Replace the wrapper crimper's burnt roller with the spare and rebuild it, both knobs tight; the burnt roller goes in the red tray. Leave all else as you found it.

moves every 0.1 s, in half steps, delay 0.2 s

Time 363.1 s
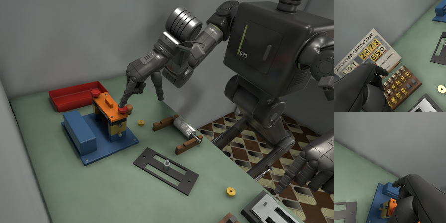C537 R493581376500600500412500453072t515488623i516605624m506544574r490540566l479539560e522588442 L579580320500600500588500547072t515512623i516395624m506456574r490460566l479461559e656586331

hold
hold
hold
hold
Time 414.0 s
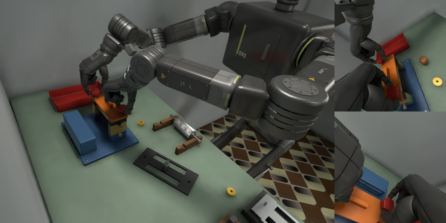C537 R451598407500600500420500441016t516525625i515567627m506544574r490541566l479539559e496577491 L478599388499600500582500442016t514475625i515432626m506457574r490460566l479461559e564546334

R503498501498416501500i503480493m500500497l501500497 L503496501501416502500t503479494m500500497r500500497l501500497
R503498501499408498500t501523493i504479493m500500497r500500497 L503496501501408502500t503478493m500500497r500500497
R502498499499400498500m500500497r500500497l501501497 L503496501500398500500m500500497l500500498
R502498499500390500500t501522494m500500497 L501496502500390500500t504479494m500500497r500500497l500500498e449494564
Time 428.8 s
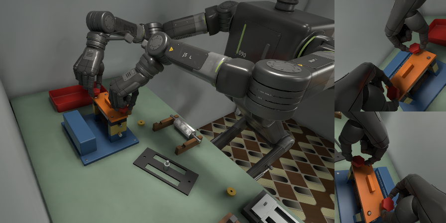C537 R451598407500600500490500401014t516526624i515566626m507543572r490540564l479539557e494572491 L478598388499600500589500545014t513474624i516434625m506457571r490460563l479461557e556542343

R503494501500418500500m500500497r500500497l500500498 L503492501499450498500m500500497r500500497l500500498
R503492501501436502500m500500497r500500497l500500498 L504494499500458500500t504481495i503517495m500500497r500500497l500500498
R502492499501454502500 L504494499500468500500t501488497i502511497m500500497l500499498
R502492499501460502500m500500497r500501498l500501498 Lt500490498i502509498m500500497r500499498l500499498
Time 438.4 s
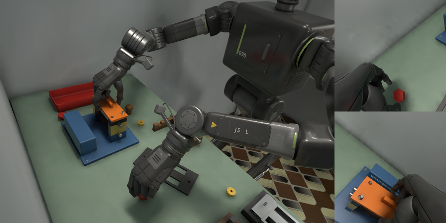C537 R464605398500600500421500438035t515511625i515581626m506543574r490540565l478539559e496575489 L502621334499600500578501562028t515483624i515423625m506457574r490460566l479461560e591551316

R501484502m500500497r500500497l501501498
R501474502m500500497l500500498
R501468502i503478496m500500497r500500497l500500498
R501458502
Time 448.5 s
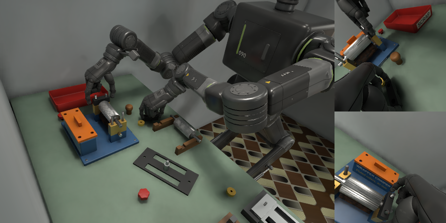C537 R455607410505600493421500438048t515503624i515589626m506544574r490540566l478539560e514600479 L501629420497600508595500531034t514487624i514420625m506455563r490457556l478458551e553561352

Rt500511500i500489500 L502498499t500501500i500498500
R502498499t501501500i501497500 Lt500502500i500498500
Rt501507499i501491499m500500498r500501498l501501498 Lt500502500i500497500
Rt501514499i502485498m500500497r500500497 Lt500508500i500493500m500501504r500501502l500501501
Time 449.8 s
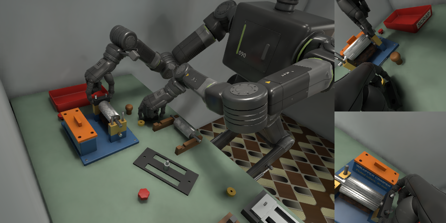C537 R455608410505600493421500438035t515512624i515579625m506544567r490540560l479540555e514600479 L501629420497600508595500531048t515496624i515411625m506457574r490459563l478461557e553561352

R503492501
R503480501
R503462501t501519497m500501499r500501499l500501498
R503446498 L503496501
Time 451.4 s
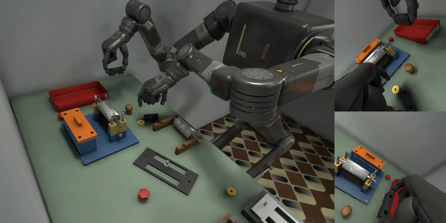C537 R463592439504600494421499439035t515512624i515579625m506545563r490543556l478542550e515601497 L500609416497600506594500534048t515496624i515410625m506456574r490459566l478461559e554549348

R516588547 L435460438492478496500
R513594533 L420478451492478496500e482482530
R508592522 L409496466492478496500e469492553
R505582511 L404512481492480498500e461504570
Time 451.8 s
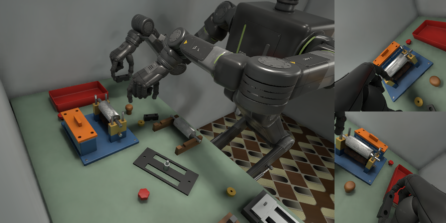C537 R467608451504600494421500438035t516512624i515579625m506545563r490543556l478542550e528609509 L490597403499600502589499546048t515496624i515410625m506456574r490459566l478461559e554542345

R503564505 L413528494493484500500e463528577
R504544499 L427544499496486501500e471550574
R504524499 L453552503497490499500e482556559
R503512498 L481552501e494554533
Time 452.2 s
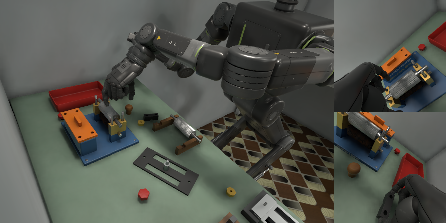C537 R468625455505600494421500438035t516512624i515579625m506545563r490543556l478542550e539613513 L471599398503600497581499558048t515496624i515410625m506456574r490459566l478461559e548543358

L498540501e502542513
L503530501
R503498501 L503518501
L503508501
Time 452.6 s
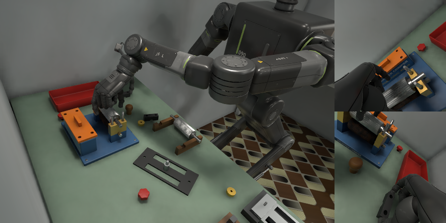C537 R468629455504600494421500438035t516512624i515579625m506545563r490543556l478542550e542614513 L465609398504600496579499562048t515496624i515410625m506456574r490459566l478461559e546553366

hold
hold
Rt500514499i502487499 Lt500497500i500503500
Rt500505500i501495500 L502498499t500491500i500509500
Rt500499500i500501500 Lt500488500i500512500
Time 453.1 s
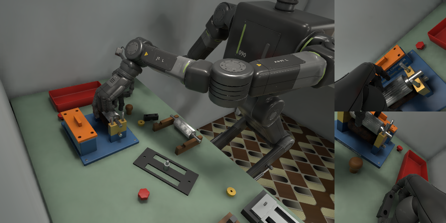C537 R468629455505600494421500438035t516512624i515579625m506545563r490543556l478542550e542614513 L465612398503600496579500562048t515496624i515410625m506456574r490459566l478461559e546555366

Rt500499500 L503498501t500488500i500512500
Rt500498500i499502500 L503498501t500490500i500512500
Rt500498500i500502500 Lt500491500i500512500
Rt500495500i500506500m500500502r500499502l500499501 Lt500492500i500512500
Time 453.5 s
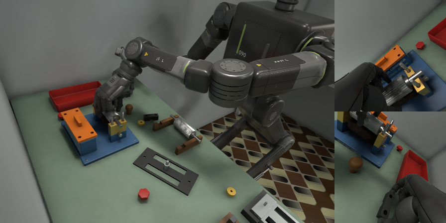C537 R468629455505600494421500438038t516510624i515581625m506545563r490543556l478542550e542614513 L465612398503600496579500562031t515485624i515422625m506456574r490459566l478461559e546555366

Rt499494500i500508500m500499506r500497503l501497503 Lt500491500i500499500
Ri500506500r500498506l500499504 Lt501493498i502511497m500500499r500500499
Rt499498500m500500506r500499504l501498504 Lt502483495i503522493m500500497r500500497l501500498
Rm500500506r500500503l501499505 Lt502476492i504532489
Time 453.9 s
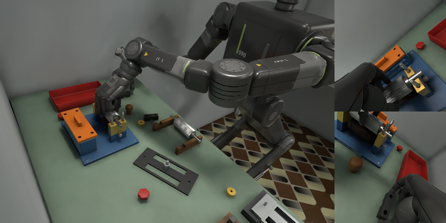C537 R468629455505600494421500438045t516506625i514587625m506544565r490541557l478541552e542614513 L464612398503600496579500562021t515478625i515428626m507456574r490459566l478461559e546555366

Rr500500502l501499504 Li504530490m500500497r500500497l501499497
Rm500500503r500500502 Lt502473492i505530490m500500497r500500497
Rr500500502l500500502 Lm500500497l501500498
Rr500500502 Lm500500497r500500497l500500498
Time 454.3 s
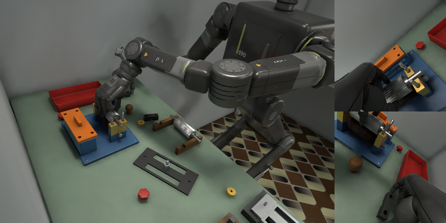C537 R468629455505600494421500438048t515503625i515589625m506544573r490540562l479539557e542614513 L464612398503600496579500562019t515477624i514430625m507456571r490460563l479461557e546555366

Rr500500502
Rr500500502 Lm500500497r500500497l500500498
hold
Lm500500497r500499498l500499498
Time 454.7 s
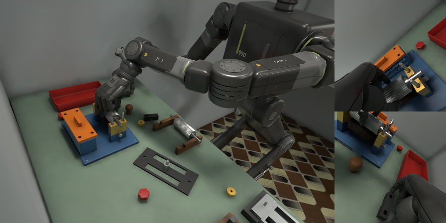C537 R468629455505600494421500438048t515503625i515589625m506544574r490540565l479539559e542614513 L465612398503600496579500562019t515477624i515430625m507456567r490460559l479460554e546555366

hold
R502494499 L503494501
L503482501m500499499r499499499l500499499
R502492499 L503466501
R503488501 L504446499
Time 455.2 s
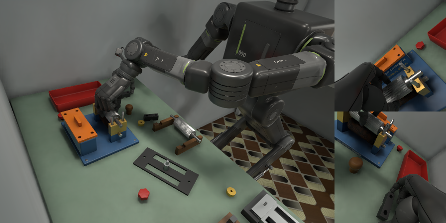C537 R468629455505600494421500438048t515503625i515589625m506544574r490540566l479539559e542614513 L465612398503600496579500562019t515477624i515430625m507456564r491459557l478459552e546555366

R504478499 L503434498r500499499
R503464498 L503420498
R501450497 L511420498
R492432496 L544434497e509466464
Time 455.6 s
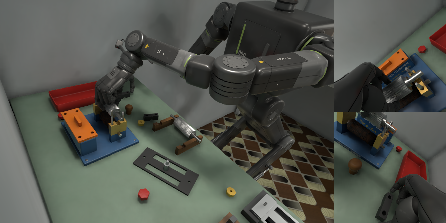C537 R468627455505600494421500438048t515503625i515589625m506544574r490540566l479539559e541613513 L465604398503600496579500562020t515478624i515430625m507455563r490458556l478458551e546551365

R485422489 L582458492e523478438
R466422472499500498500 L604480489e530492431
R452430455498500497500 L613492488500500500500e536502432
R447450434495498496500 L615508491e536512439
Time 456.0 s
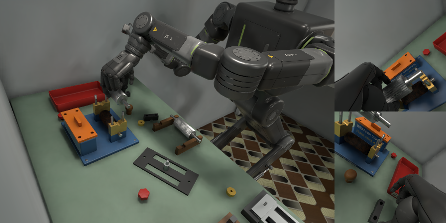C537 R466615454504600494421500439048t515504625i515589625m506544574r490540566l479539559e533611511 L473591398503600496579500562020t515478624i515430625m507455563r490457556l478458551e548544358

R456470419495500496500 L612518491e534518447
R470484407496500498500 L609530493e533520453
R484494399497500499500 L606542492e530504460
R497502397496500501500 L598558494e526508467
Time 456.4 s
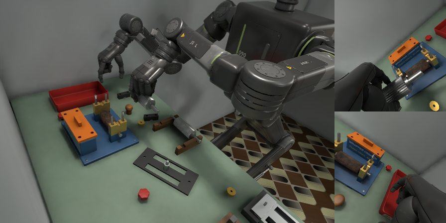C537 R456605442507599491421501438048t515504625i515589625m506544574r490540566l479539559e519604500 L495592396502600496579501561020t515478624i515430625m507455563r490457556l478458551e555546345

R504510400494500499500 L585570493e523526474
R507520408 L567584495e520548484
R509528421 L545584495e517550493
R506538452 L526574499e512542499
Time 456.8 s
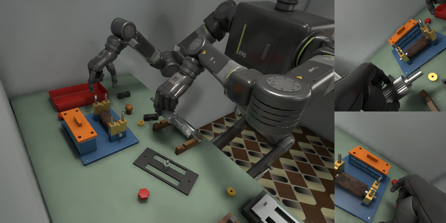C537 R454605421509599489422500438048t515504625i515589625m506544574r490540566l479539559e515602485 L514604394502600496579501561020t515478624i515430625m507455563r490457556l478458551e561550338

R506542484 L513554501e507530503
R503530501 L506528501e502516503
hold
R501500502
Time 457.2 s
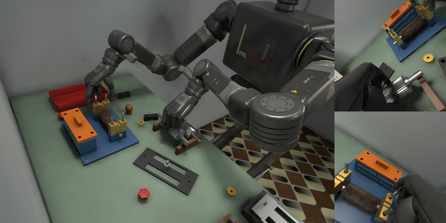C537 R455613410509599489422500438048t515504625i515589625m506544574r490540566l479539559e517603479 L520619394503600496579500562020t515478624i515430625m507455563r490457556l478458551e563558337

hold
hold
R503496501499502498500t500505500i500495500 L501500502
Rt500510500i500489500 L500502500499500498500
Rt500511500i500488500 L498508501
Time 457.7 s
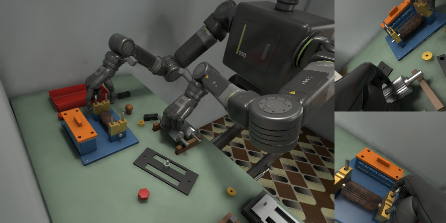C537 R455614410509599488422500438048t515504625i515589625m506544574r490540566l479539559e518603480 L520621394503600496579500562020t515478624i515430625m507455563r490457556l478458551e563559337

R503498501497500499500t500510500i500488500 L498510501496502498500
Rt500499500i501499500 L500516500
R503498501500500500500t501509499i502489499m500500499r500500499l500501499 L500516500
Rt502521497i503478496m500500497r500500497l501500498 L503516501
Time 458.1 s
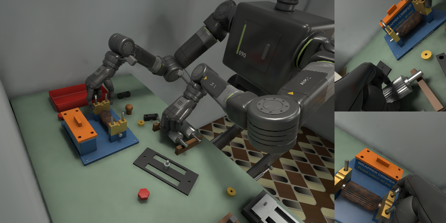C537 R455614410510599487421500439036t515511625i514581626m506544574r490540566l479539559e518604480 L520623394504600495579500561020t515478624i515430625m507455563r490457556l478458551e563560338

R503494501t502528494i503471493l501500497 L501510502
R504476499t502527495m500500497r500500497l501500497
R503452501t502529494i503469493m500500497r500500497
R503424501m500500497r500500497l500500498
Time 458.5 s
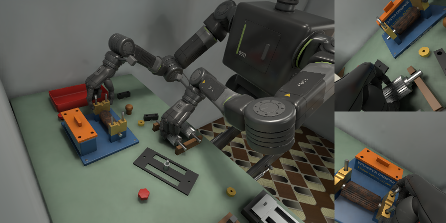C537 R455614410510599487421500439034t515513624i515580625m506544571r490540564l479539557e518604480 L520627394504600494579500561020t515478624i515430625m507455563r490457556l478458551e563562339

R503402501m500500497r500500497l500500498
R503386501e451448485
R505384507m500500497r500501497l500501498e447442497
R518414536e466464521
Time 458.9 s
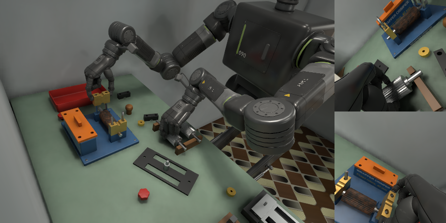C537 R455602410510599487421500439034t515513624i514580625m506544568r491540560l479539555e513599477 L520627394504600494579500561020t515478624i515430625m507455563r490457556l478458551e563562339

R532448571
R541486591m500501498r499501498l500501499
R543512594e522532585
R542542590e534536603
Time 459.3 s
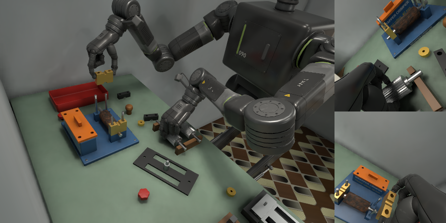C537 R458584417509599487421500439034t515513625i514580625m506544565r491541558l479540553e507592481 L520627394504600494579500561020t515478624i515430625m507455563r490457556l478458551e563562339

R537560579m500500499r500502499l500501499
R531578563
R524588549
R518600534
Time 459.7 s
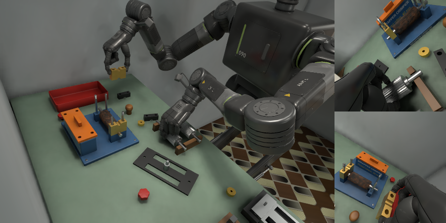C537 R466592435509599487421499439034t515513625i514580625m506545563r490542556l478541551e514600499 L520627394504600494579500561020t515478624i515430625m507455563r490457556l478458551e563562339

R513600523
R509590513
R505576507
R504554502
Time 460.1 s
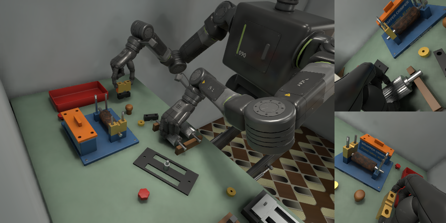C537 R470612443510599487421500439034t515513625i514580625m506545563r490543556l478542551e528608511 L520627394504600494579500561020t515478624i515430625m507455563r490457556l478458551e563562339

R503534501
R502516499
R502506499
hold
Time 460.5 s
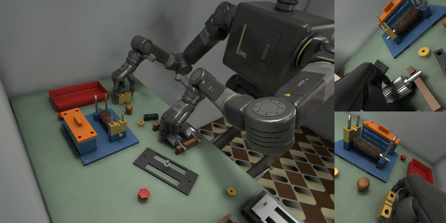C537 R470625444510599487421500439034t515513625i514580625m506545563r490543556l478542551e535611513 L520627394504600494579500561020t515478624i515430625m507455563r490457556l478458551e563562339

hold
Rt500515498i502484498 L502500499t501486497i502515496
Rt500499500i500499500 L502498499t500501500i500501500
R503498501i500501500 Li500499500
R502494499t500499500i500501500 L503494498t500501500i500498500
R502488499t500499500i500501500 L503488498t500501500i500498500
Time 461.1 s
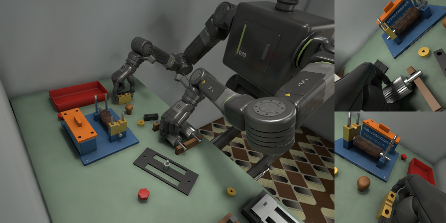C537 R470626444510599487421500439036t515511624i514581625m506545563r490543556l478542551e536611513 L520627394504600494579500561022t515480624i514429626m507455563r490457556l478458551e563562339

R502480499t500498500i500502500 L502476499t500502500i500498500
R503472501t500492500i500508500m500499504r500498504l500499503 L500454500t500507500i500492500m500501504r500500503l501502502e495472493
R503466501i501508500m500499506 L497432499t500512500i500488500m500502507r500501504l501502503e494458492
R502468499t500495500i501505500m500500506r500498507l501498506 L491410497503500501500t500514500i500485500m500502507r500502507l500502505e496448491
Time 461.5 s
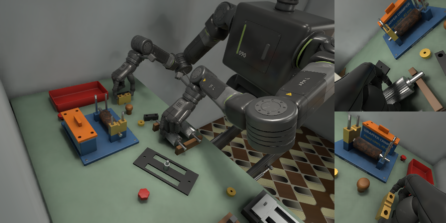C537 R470623444510599487421500439040t515509625i514583625m506545563r490543556l478542551e535611513 L520624394504600494579500561026t515482624i514426626m507455563r490457556l478458551e563561338

R502476499m500500506l500499503 L482398495504500502500i501490500m500500506l500501504e498444489
Rm500500505l500500503 L471394493504500502500m500499504r500500504e497444492
R503494501t500501500m500499504r500500502l500500502 L459400490505500504500r500500502l501500502e498446494
Rr500500502 L442412486506500505500m500500502r500500502
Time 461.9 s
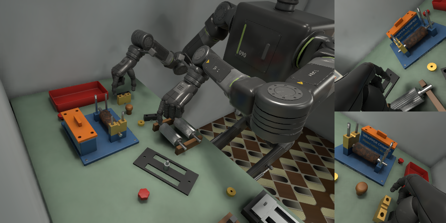C537 R470618444510599487421500439049t515503625i515590626m506544571r490541563l478540556e532610513 L517605393503600496579500561046t514496624i515411626m507457572r490459563l478461556e562551337

Rm500500501r500500502 L428426484507500507500l500500502
Rl501500501 L414448481510500508500r500500502l500500502
L403470479512498511500
L400500479512498511500e491510511
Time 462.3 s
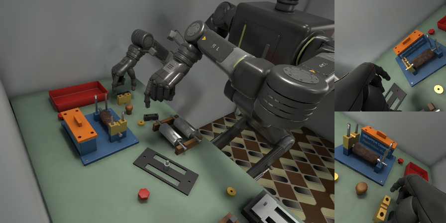C537 R470618444510599487421500439048t515504625i515590626m506543574r490541565l478540558e532610513 L503589391500600501579500561048t515497624i515411626m507457574r490459565l479461559e562542336

Rl500499501 L406528480512500511500e489520515
L417556482510500510500
L434576485508500509500
L457590491
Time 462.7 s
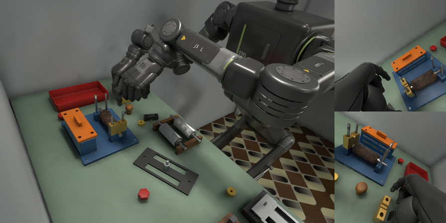C537 R470618444510599487421500439048t515504625i515590626m506544574r490541566l479539559e532610513 L483590387494599509579499561048t515497624i515410626m507457574r490459566l479461560e560543338

L477594494503500505500
L492580498e501542509
L500558500e500528507
L503530501
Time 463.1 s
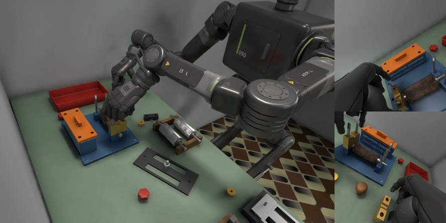C537 R470618444510599487421500439048t515504625i515590626m506544574r490541566l479539560e532610513 L474608385491599513579499561048t515497624i515410626m507457574r490459566l479461560e558554342

hold
L503500501
hold
hold
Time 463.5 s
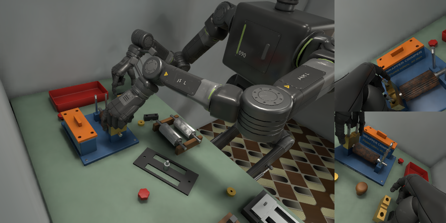C537 R470618444510599487421500439048t515504625i515590626m506544574r490541566l479539560e532610513 L474614386490599513579500561048t515497624i515410626m507457574r490459566l479461560e559557342

Rt500504500i500496500 L503498501t501495500i500504500
L504500502t501489500i500510500
Rt500504500i500496500 Lt501488500i500510500
Rt500504500i500496500 Lt500489500i500510500
Ri500496500 Lt500502500i500500499
R502494499t500503500i500496500 Lt500495499i501507499m500500499r500500499l500500499
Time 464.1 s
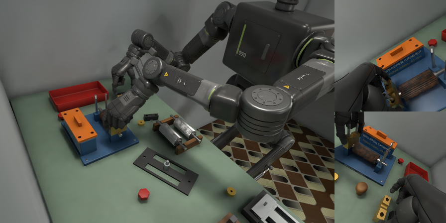C537 R470618444510599487421500439042t515507625i515586626m506544574r490541566l479539560e532610513 L474614386490599513579500561036t515488624i515418626m507457574r490459566l479461560e559558343

R502478499t501500500i500499500 Lt500488498i501514498m500500497r500500497l501500497
R502456496t500505500i500494500m500500499l500500499 L503494498t501482498i502519498
R501432487501500502500t500501500i500499500m500500501l501500500 L503476498i501518498m500500497r500500497l501499497
R500418471504500502500t500503500i500496500m500500501 L502454499t501480497i501521497m500500497r500500497l501500497
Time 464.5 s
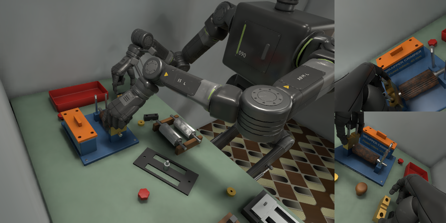C537 R470617444510599487421500439037t515510625i515582626m506544574r490541566l479539560e531609512 L474614386490599513579500561035t515487624i515419625m507457573r490459565l479461559e559558343

R498416443506500505500t500500499i500502500e434470436 L502422499m500500497l500500498
R495428419509500506500t500500499e434468414 L502402499i502520497m500500497r500500497l500500498
R492452401510500508500t500499500 L503388498m500500497r500500497l500500498
R490474390511500509500 L504388495e498440494
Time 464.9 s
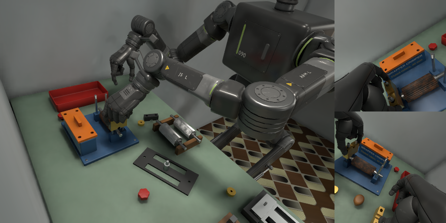C537 R469602438508599489421500439033t515513624i515579626m506544575r490541566l479539560e521605505 L474606386490599513579500561034t515487624i514420625m507457569r490459561l479461555e558554342

R491498388511498509500 L505412465m500500497r500499497l500499498e512452479
R492518389511500509500 L508446431e530472462
R493544398508500509500 L511488407e540496456
R494564414507500510500 L511516407500500500500m500499498r499499499l500499499e543512456
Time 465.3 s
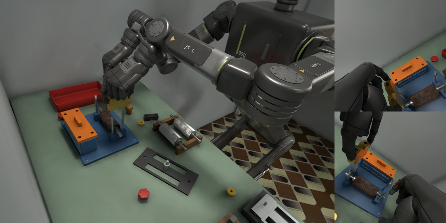C537 R467596417503600497421501438035t515512624i515581626m506544575r490541566l479539560e511598486 L474586383490599513579500561034t515487624i515420625m507457566r490459558l479460553e559543339

R496580442505500507500 L510546416e540526463
R499588467502500503500e518520498 L509566428e536536471
R499572488e515516514 L506576445e528540481
R501556502 L508588458e519544489
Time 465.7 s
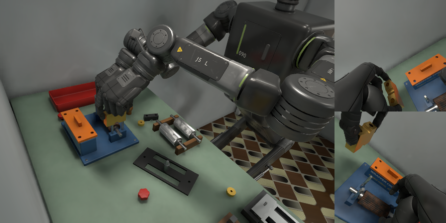C537 R465608399498600504421501438035t515512624i515581626m506544575r490541566l479539560e513598475 L476589365490599513579500562034t515487624i515420625m507456563r490458557l478459551e567545330

R501536502 L505594472e513546498
R501526502 L505594482e508548504
R501512502 L502586489e503544508
L502574496e500538510
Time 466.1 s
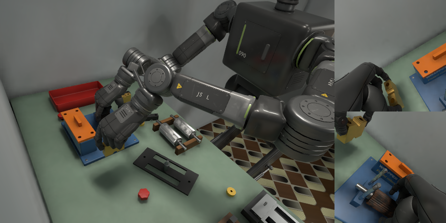C537 R465621398497600504421500438035t515512624i515581626m506544575r490541566l479539560e516601478 L477607355490599513579500561034t515487624i515420625m507456563r490458556l478459551e572553328

L502552499
L503532501
L501514502
L502506503
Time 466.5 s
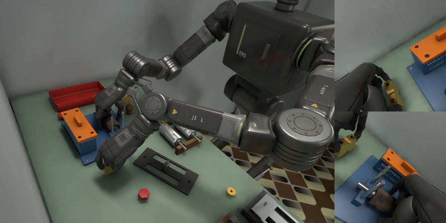C537 R465622398497600503421500438035t515512624i515581626m506544575r490541566l479539560e516602478 L477623353490599513579500562034t515487624i515420625m507456563r490458556l478459551e573561329

hold
R501500502
hold
hold
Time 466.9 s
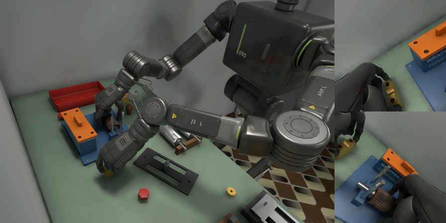C537 R465622398497600503421500438035t515512624i515581626m506544575r490541566l479539560e516602478 L477625354490599513579500562034t515487624i515419625m507456563r490458556l478459551e573563330

hold
hold
hold
R499496503
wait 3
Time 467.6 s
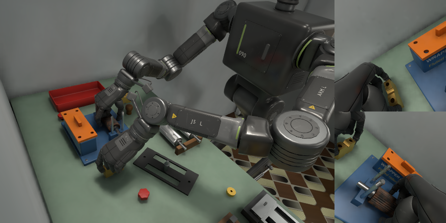C537 R464622398497600503421500438035t515512624i515581626m506544575r490541566l479539560e516602478 L477625354490599513579500562034t515486624i515419625m507456563r490458556l478459551e573563330

Rt500506500i500494500 L501500502t501490499i501510499
R501498502t500512500i500489500 Lt500501500i500501500
Rt500512500i500488500 Li500499500
Rt500511500i500487500 Lt500501500i500499500
Rt500502499i500495499 Lt500502500i500498500
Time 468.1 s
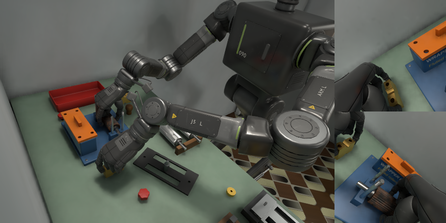C537 R464622398497600503421500438024t515520624i515573626m506544575r490541566l479539560e516602478 L477625354490599513579500562036t515488624i515418625m507456563r490458556l478459551e573563330

Rt501513497i502485496m500500497r500500498l500501498 Lt500503500i500498500
Rt502524493i504475491r500500497l500500497 Lt500508500i500492500m500501504r500502502l500500502
Rt502528492i504472490m500500497 Li500494500m500501506r500502506l500501503
Rt502529491i504471490m500500497r500500497l501500497 Lm500500506l501502506
